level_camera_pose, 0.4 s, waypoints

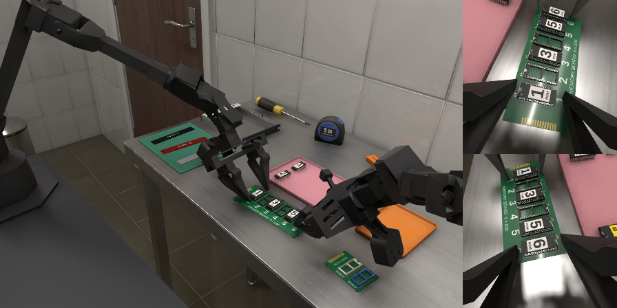R 139 453 533, -43 75 49, 72 -4 70, 47. L 48 458 625, 42 79 -45, -72 -1 -69, 51. Camera 473, 0 51 86, 100 0 0
R535613383457575549572496570047 L512614406542579455428499431051

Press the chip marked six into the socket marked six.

R534613384456575549572497569047
